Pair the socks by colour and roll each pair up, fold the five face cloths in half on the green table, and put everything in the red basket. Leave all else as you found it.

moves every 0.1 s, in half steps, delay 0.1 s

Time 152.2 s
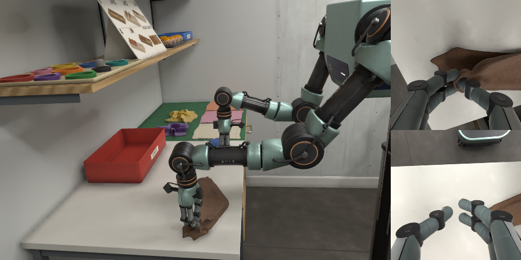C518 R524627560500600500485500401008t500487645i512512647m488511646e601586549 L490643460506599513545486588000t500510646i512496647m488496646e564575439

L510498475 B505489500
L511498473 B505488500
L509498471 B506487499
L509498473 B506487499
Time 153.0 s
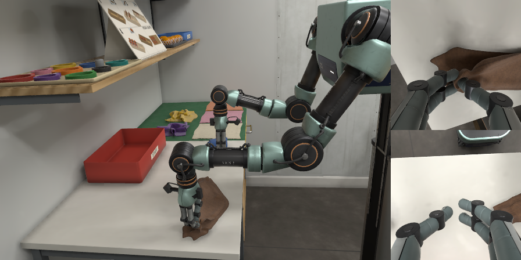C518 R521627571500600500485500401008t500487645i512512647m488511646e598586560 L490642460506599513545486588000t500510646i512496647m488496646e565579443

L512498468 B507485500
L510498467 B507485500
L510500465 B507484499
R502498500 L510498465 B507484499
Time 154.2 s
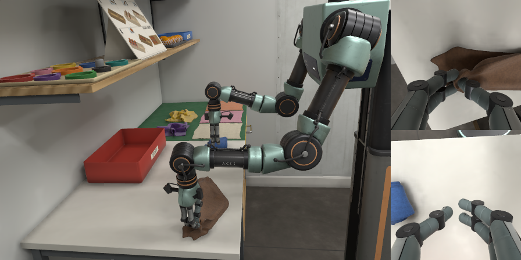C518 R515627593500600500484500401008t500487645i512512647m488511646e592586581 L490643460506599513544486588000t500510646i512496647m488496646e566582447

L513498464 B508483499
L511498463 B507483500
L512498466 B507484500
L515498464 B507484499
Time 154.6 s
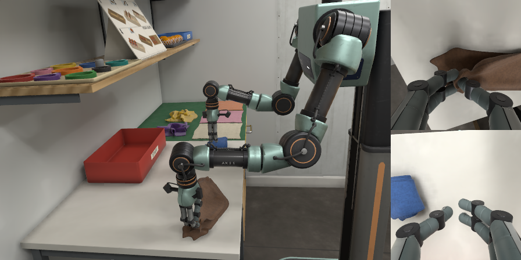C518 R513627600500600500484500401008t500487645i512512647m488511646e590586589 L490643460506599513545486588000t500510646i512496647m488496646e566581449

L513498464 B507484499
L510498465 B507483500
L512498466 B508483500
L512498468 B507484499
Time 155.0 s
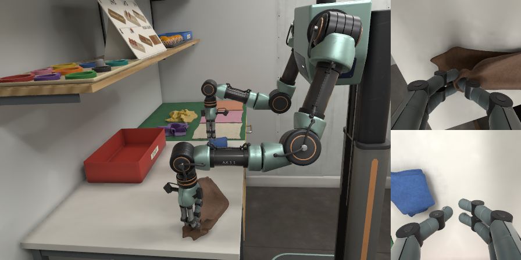C518 R512627608500600500484500401008t500487645i512512647m488511646e589586596 L490642460506599513545486588000t500510646i512496647m488496646e566581450

L512498466 B507484499
L512498466 B507484499
L512498466 B507484500
L510498467 B507485500
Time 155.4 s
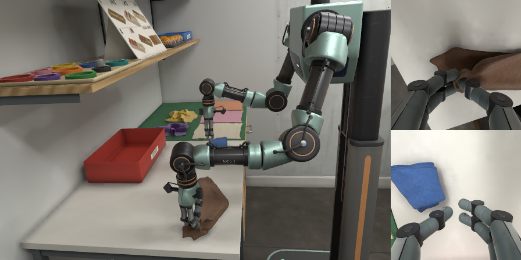C518 R510627615500600500484500401008t500487645i512512647m488511646e587586603 L490643461506599513545486588000t500510646i512496647m488496646e566579452

L512498470500498500500 B507485500
L512498470 B506486499
L511498472 B506486499
L512498468 B506486499
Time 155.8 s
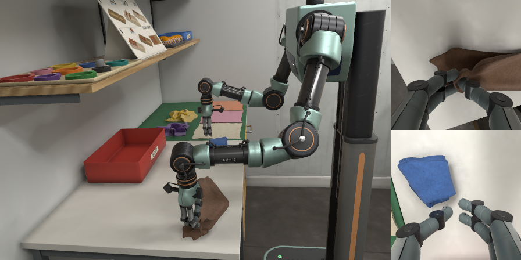C518 R508627622500600500484500401008t500487645i512512647m488511646e585586610 L490643461506599513544486589000t500510646i512496647m488496646e566577453

L511498472 B506486500
L509496473 B506487500
L509498473 B506487500
L509498473 B506488499
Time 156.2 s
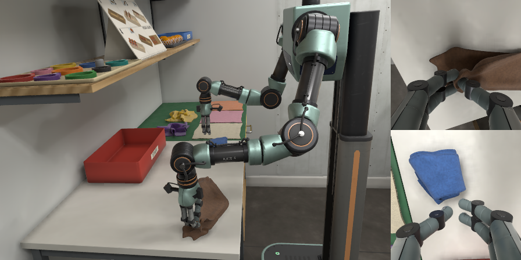C518 R506627628500600500484500401008t500487645i512512647m488511646e583586616 L490643461506599513544486588000t500510646i512496647m488496646e566576455

L510498475 B505488499
L510496477 B505488500
L510498477 B505488500
L508496477 B505490500
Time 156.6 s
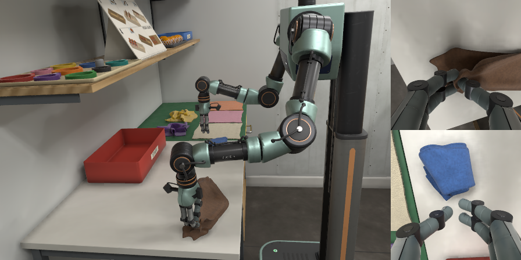C518 R505627633500600500483500401008t500487645i512512647m488511646e582586622 L490643461506599513545486588000t500510646i512496647m488496646e565574456

L508498479 B504491499
L507498481 B504491499
L508498479 B504491500
L507498483 B504491500
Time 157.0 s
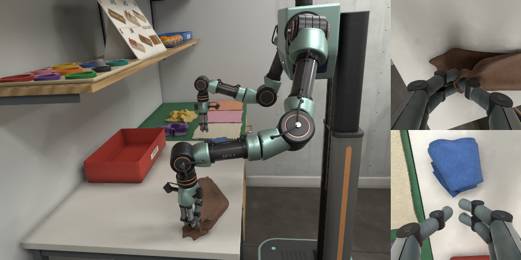C518 R504627638500600500483500401008t500487645i512512647m488511646e581586626 L490643461506599513545486588000t500510646i512496647m488496646e565572458

L507498485 B503492500
L506496487 B503492500
L506496487 B503493500
L506498487 B503494500
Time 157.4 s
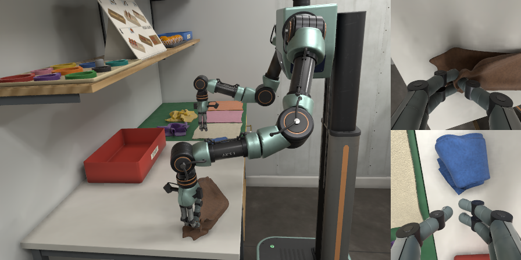C518 R503627642500600500483500401008t500487645i512512647m488511646e580586630 L490643461506599513545486588000t500510646i512496647m488496646e565570460

L506498489 B502495500
L506498491 B502495500
L506498491 B502496499
L505498493 B502497499
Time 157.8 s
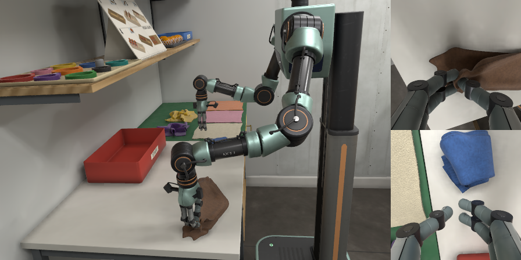C518 R502627644500600500483500401008t500487645i512512647m488511646e579586632 L490643461506599513545486588000t500510646i512496647m488496646e565570461

L503498494 B501497500
L503498496
L502496498 B501498500
hold
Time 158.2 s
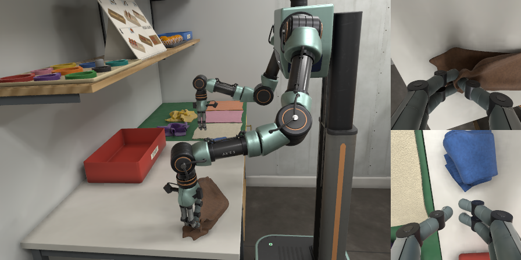C518 R502627646500600500483500401008t500487645i512512647m488511646e579586634 L490643461507599513545486588000t500510646i512496647m488496646e564569461

L502498500
hold
hold
hold
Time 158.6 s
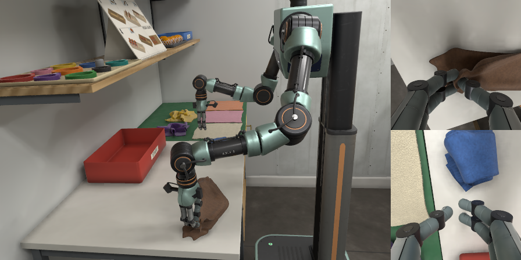C518 R502627646500600500483500401008t500487645i512512647m488511646e579586634 L490643461506599513545486588000t500510646i512496647m488496646e564569462

L502494502498500502500
L502490502493498503500
L503484505487496506500
L503480507482494509500
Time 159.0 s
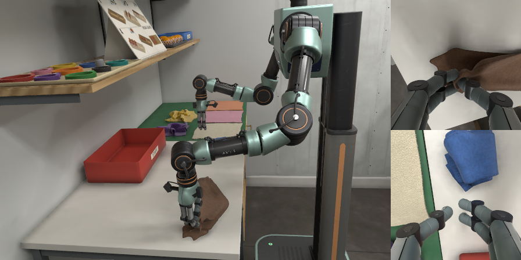C518 R502627646500600500483500401008t500487645i512512647m488511646e579586634 L490642461506599512545487588000t500510646i512496647m488496646e565569461

L505478509476492510500
L504476511474492512500
L506480513471494513500
L505486515471494513500
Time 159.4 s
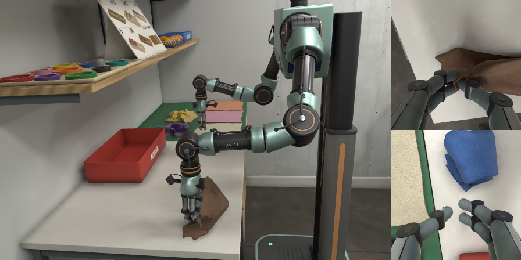C518 R502627646500600500483500401008t500487645i512512647m488511646e579586634 L490638462498600495540506591000t500510646i512496647m488496646e570570461

L509488520471496513500
L510488522472500511500
L512492524470500511500
L512494526469500513500
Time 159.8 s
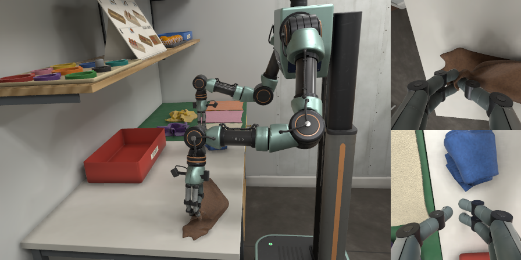C518 R502627646500600500483500401008t500487645i512512647m488511646e579586634 L491636465489596474536528589000t500510646i512496647m488496646e576575466

L513498529471500513500
L515502529472500511500
L515508529470500511500
L515512531470500511500
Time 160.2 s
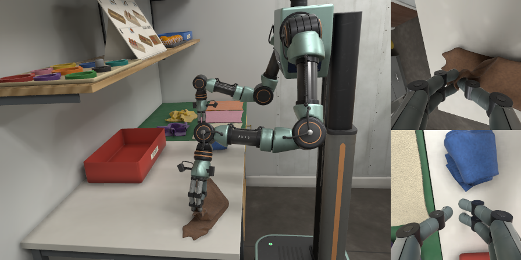C518 R502627646500600500483500401008t500487645i512512647m488511646e579586634 L493635470481587455533549581000t500510645i512496647m488496646e582584480

L513516531472500511500
L513518529474500512500
L514520525478500510500
L512522523480500509500
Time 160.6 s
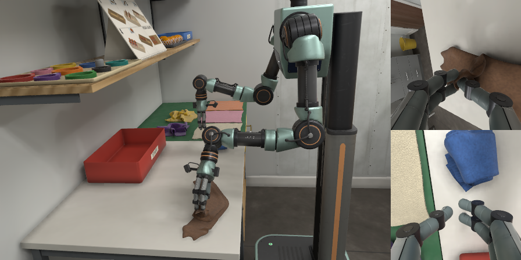C518 R502627646500600500483500401008t500487645i512512647m488511646e579586634 L496638476475575438528566569000t500510645i512496647m488496646e589589498

L509518518485500505500
L507516516489500504500
L505510509493500505500
L503508505495500503500
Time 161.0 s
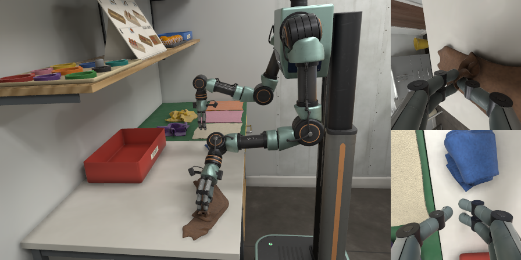C518 R502627646500600500483500401008t500487645i512512647m488511646e579586634 L497642480472566430525575561000t500510645i512496647m488496646e591590508

hold
L502500500
hold
hold
hold
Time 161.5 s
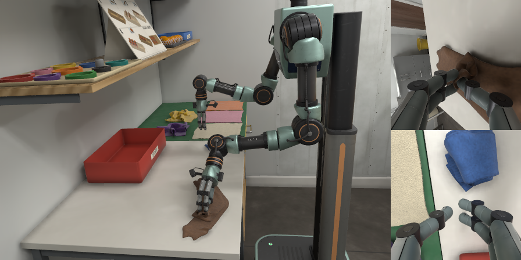C518 R502627646500600500483500401008t500487645i512512647m488511646e579586634 L498644481471564429524577560000t500510645i512496647m488496646e592590510

hold
L502498500
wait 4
L503500507
L506500513
L507498516
L508498514
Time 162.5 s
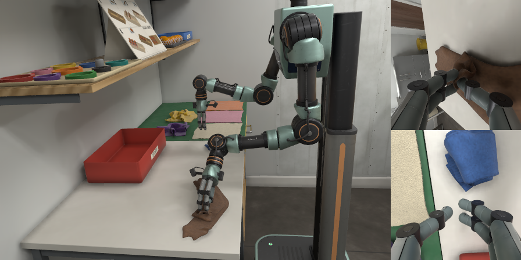C518 R502627646500600500483500401008t500487645i512512647m488511646e579586634 L498644483471564429524577560000t500510645i512496647m488496646e592590511

L505498507
hold
hold
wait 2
L502496500502500500500t500487494i500510495m500508496
